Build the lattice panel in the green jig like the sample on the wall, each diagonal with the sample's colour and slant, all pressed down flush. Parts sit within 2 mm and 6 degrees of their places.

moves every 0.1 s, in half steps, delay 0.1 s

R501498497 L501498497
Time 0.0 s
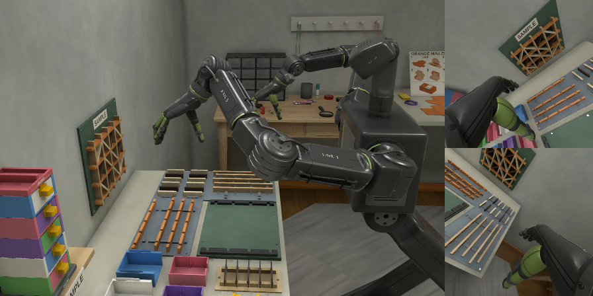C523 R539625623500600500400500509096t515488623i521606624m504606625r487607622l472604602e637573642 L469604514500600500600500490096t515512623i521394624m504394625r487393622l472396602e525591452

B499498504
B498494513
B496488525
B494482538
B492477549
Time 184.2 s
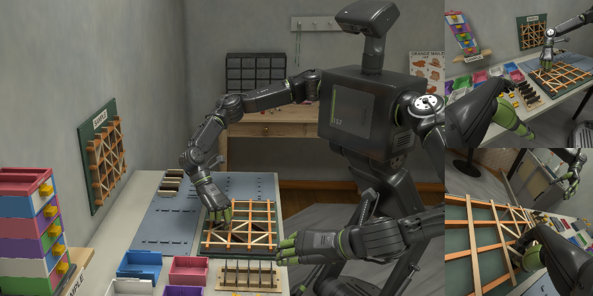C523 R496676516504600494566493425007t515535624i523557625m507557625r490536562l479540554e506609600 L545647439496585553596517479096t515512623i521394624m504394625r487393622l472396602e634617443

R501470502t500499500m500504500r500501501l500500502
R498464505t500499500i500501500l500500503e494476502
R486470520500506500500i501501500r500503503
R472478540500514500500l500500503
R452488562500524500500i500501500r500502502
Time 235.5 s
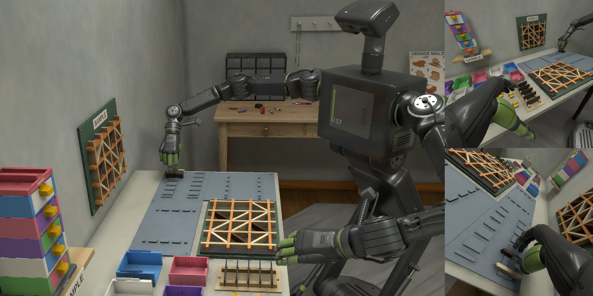C523 R451674612499600492491492401016t515532624i524563626m506562625r490540566l479539559e518602655 L545647440496585553596517479096t515512623i521394624m504394625r487393622l472396602e634617443

R500518500501498502500
R502512499
R502506499
hold
hold
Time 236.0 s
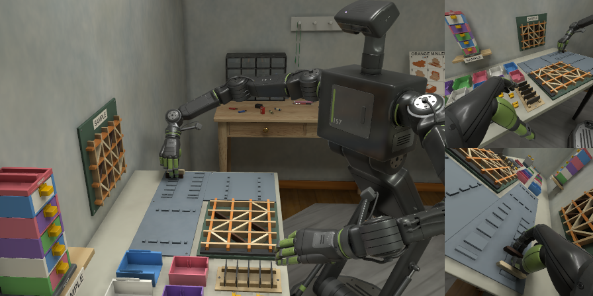C523 R450678612498600492492492401016t515532624i524563626m506562625r490540566l479539559e518604654 L545647440496585553596517479096t515512623i521394624m504394625r487393622l472396602e634617443

hold
Rt500504500i500494500m501495500
hold
Rt500504500i500494500m500495500
Rt500504500i500494500m500495500
Rt500499500i500494500m500495500
Rt500503499i500497499m500498499
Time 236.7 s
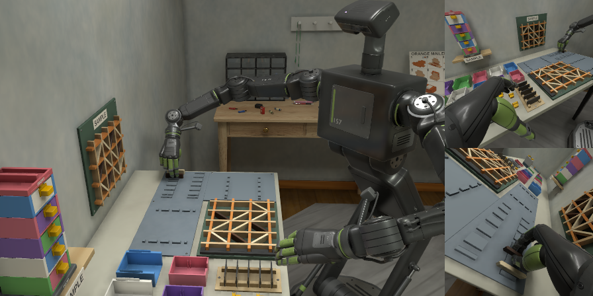C523 R450678612498600492492492401006t515535624i524556626m506556626r490540566l479539559e517604654 L545647440496585553596517479096t515512623i521394624m504394625r487393622l472396602e634617443

Rt501511496i499496497m499497497r500501498l500500499
Rt502518494i498494497m499495497r500500497l501500497
Rt502518494i498493497m499494497r500500497
Ri498492497m500493497r500500497l501501497
Ri498491496m500492496r500500497
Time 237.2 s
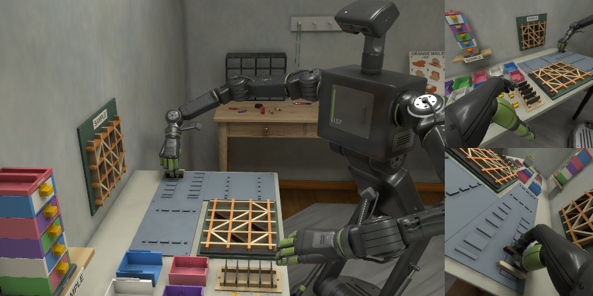C523 R450678612498600492492492401003t515537624i524555626m506555625r490540563l479539557e517604654 L545647440496585553596517479096t515512623i521394624m504394625r487393622l472396602e634617443

Rr500500497l500500498
Rr500500497l500500498
Rr500498500
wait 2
Rr500498501
hold
Rr500498501
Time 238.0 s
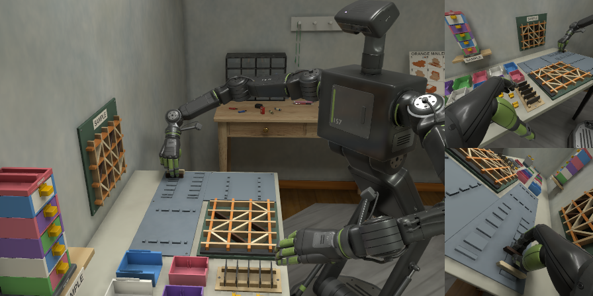C523 R450678612498600492492492401003t515537624i524555625m507555625r491536562l479540553e518604654 L545647440496585553596517479096t515512623i521394624m504394625r487393622l472396602e634617443

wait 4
R502490499
R502480499
R503466501
R506460498500502500500
R518462485500506500500
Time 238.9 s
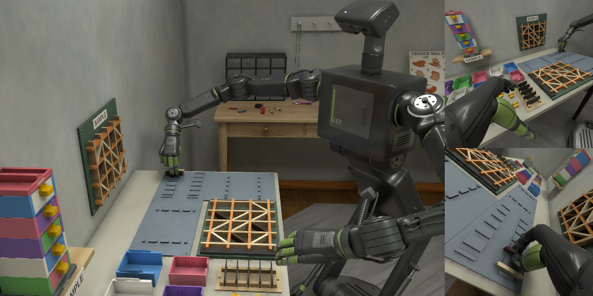C523 R450674612498600492492492401003t515537624i524555625m507555625r491536562l479540553e518603655 L545647440497585553596517479096t515512623i521394624m504394625r487393622l472396602e634617443

R533468467500510500500
R550480448503518501500
R563490433503522501500
R572496428501524502500
R572498428501524502500
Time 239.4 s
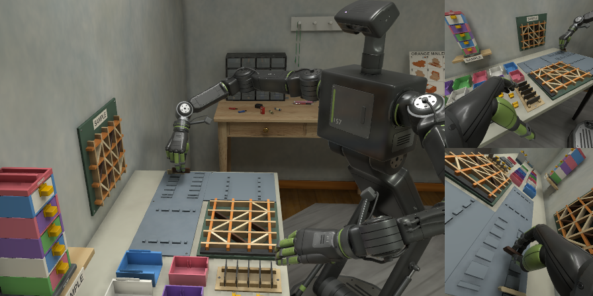C523 R460668601497600494479494402003t515537624i524555625m507555625r491536562l479540553e525598664 L545647440497585553596517479096t515512623i521394624m504394625r487393622l472396602e634617443

R570498428501524502500
R568498429500524500500e499490503
R565496432500522500500
R563496433501522502500
R567500432501524502500
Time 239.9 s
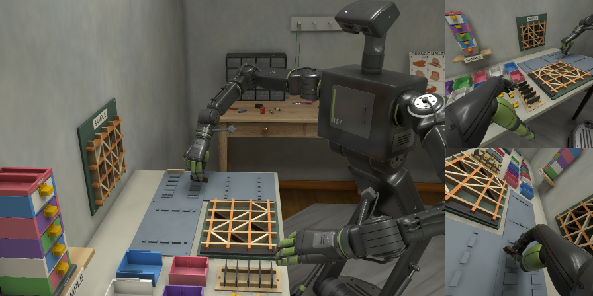C523 R478668582494600496459494409003t515537624i524555625m507555625r491536562l479540553e527595666 L545647440496585553596517479096t515512623i521394624m504394625r487393622l472396602e634617443

R568498429501524502500
R568496429501526502500
R567496427501526504500
R567496427501526504500
R567496427501526502500
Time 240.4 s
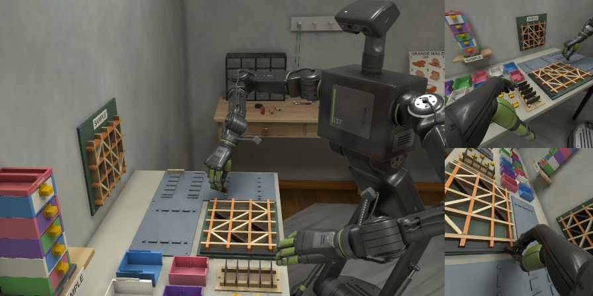C523 R496668563492600499440495420003t515537624i524555625m507555625r491536562l479540553e519600657 L545647440496585553596517479096t515512623i521394624m504394625r487393622l472396602e634617443

R563498433501524502500
R554500443501520502500
R540504458501516502500
R529510475501510502500
R515510488
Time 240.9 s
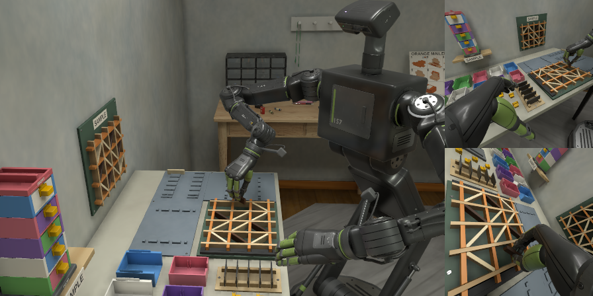C523 R511668546490600501425494434003t515537624i524555625m507555625r491536562l479540553e509611634 L545647439496585553596517479096t515512623i521394624m504394625r487393622l472396602e634617443

R506506498500502500500
R501500502
hold
hold
hold
hold
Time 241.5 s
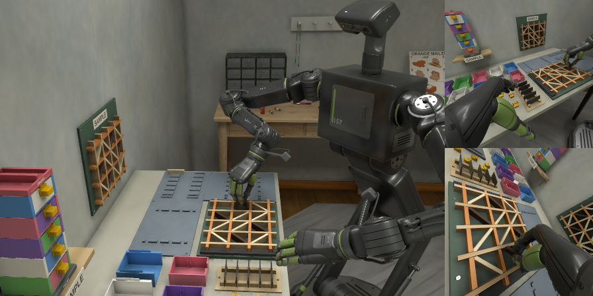C523 R513670544490600502424494436003t515537624i524555625m507555625r491536562l479540553e509613631 L545647440496585553596517479096t515512623i521394624m504394625r487393622l472396602e634617443

R499500504
hold
hold
R501498502
R500500500502500499500e495494493
R500504500504502501500e494496483
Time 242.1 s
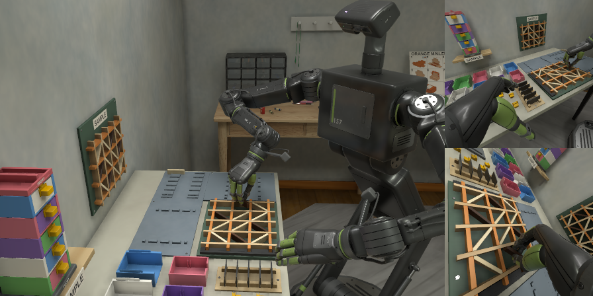C523 R513670544490600502424494436003t515537624i524555625m507555625r491536562l479540553e509613631 L545647440496585553596517479096t515512623i521394624m504394625r487393622l472396602e634617443

R502508499507502502500
R502506499
R502502499502500499500
R504502501
R504500499
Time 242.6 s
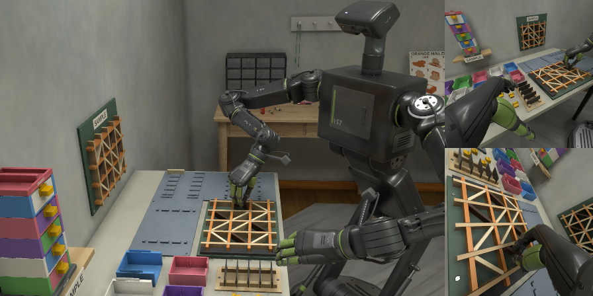C523 R513672544490599506423496436003t515537624i524555625m507555625r491536562l479540553e508613628 L545647439496585553596517479096t515512623i521394624m504394625r487393622l472396602e634617442

R504502499
R503504501497500497500
R499508504494500496500
R498508505494500494500
R499508504494500496500
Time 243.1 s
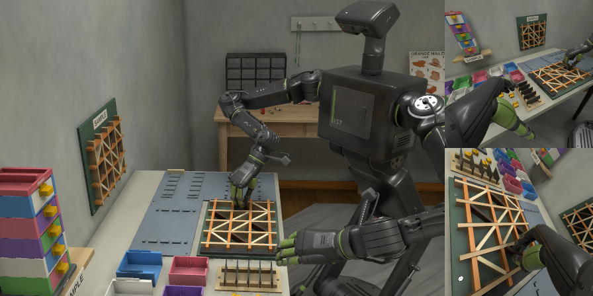C523 R514673543492600504423496436003t515537624i524555625m507555625r491536562l479540553e508614629 L545647440496585553596517479096t515512623i521394624m504394625r487393622l472396602e634617442

R499508504495500498500
R499510504
R501510502
R503508501
R501504502
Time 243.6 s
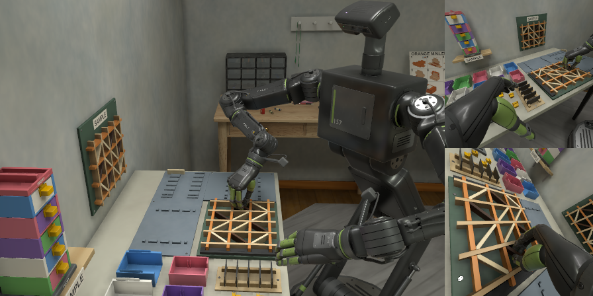C523 R513676544495600501423496436003t515537624i524555625m507555625r491536562l479540553e509615631 L545647440496585553596517479096t515512623i521394624m504394625r487393622l472396602e634617442

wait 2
R501498502t501510497i499495498m499495498r500499501
Rt500502500i500499500m500499500r500500501
R500496500t500498500i500502500m500502500r500501500
R501494502t500497500i500504500m500504500r500501499
R501486502t500496500i500504500m500504500
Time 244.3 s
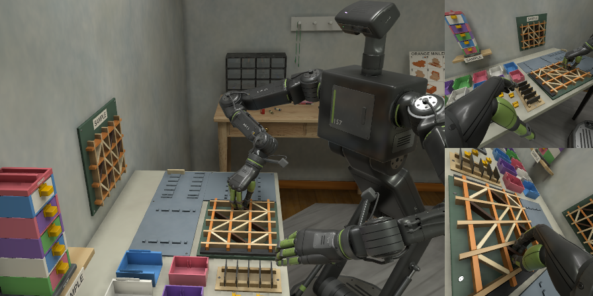C523 R513677543495600501423496436006t515535624i524556626m507556626r491536563l479540553e509615631 L545647440496585553596517479096t515512623i521394624m504394625r487393622l472396602e634617443

R501478502t500497500m500503500
R501470502t500499500i500503500m500503500r500501501l500500502
R499466504r500502502
R488472519499496498500
R471480538499490498500t500499500l500500502
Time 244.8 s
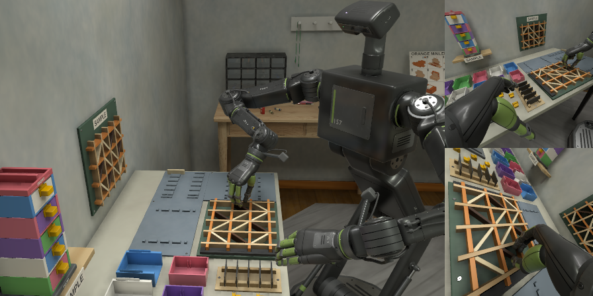C523 R513671544494600501423496436014t515532624i524561625m507561625r491537563l479540555e509612632 L545647440496585553596517479096t515512623i521394624m504394625r487393622l472396602e634617442

R452490562498482501500r500501501e527458588
R441496578498476501500e541452602
R435498585497476499500l500500502
R433500586497476499500r499501501
R433500586497474499500r499502502l500499502
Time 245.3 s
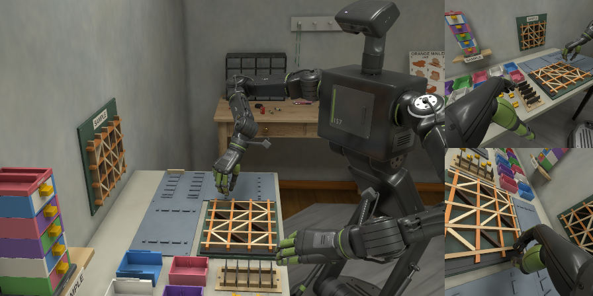C523 R500668560495600499435496424015t515531624i524562625m507562625r491538564l479540557e518602654 L545647440496585553596517479096t515512623i521394624m504394625r487393622l472396602e634617443

R436498582499474498500r500501501
R436496578498476501500r500501501
R441498574498478501500
R443498573498478501500
R445498573498478501500
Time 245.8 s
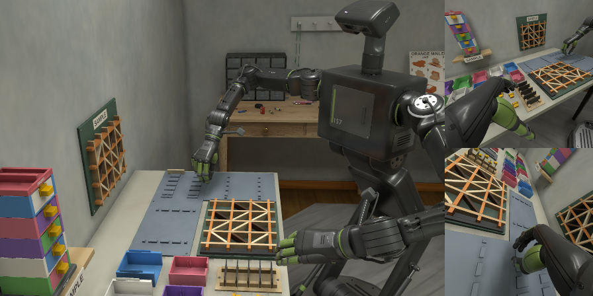C523 R482668582496600496453495412015t515531624i524562625m507562625r490540566l479539559e529596668 L545647440496585553596517479096t515512623i521394624m504394625r487393622l472396602e634617443

R442498576500476500500
R438498577499474498500
R437498580497474499500
R435502580498474501500
R438506577498476501500
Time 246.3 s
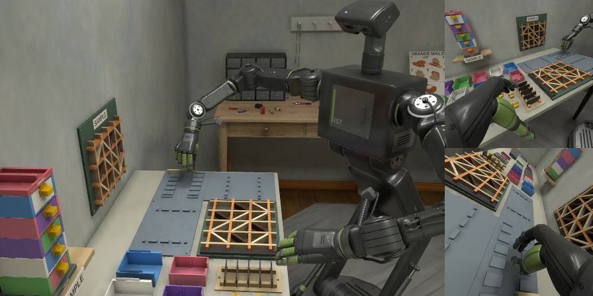C523 R465669603498600494473494404015t515531624i524562625m507562625r490540566l479539559e529596668 L545647440496585553596517479096t515512623i521394624m504394625r487393622l472396602e634617443

R446510568498478501500e464514458
R458512555501484502500
R470510536501490502500
R488510521500494500500
R497504510
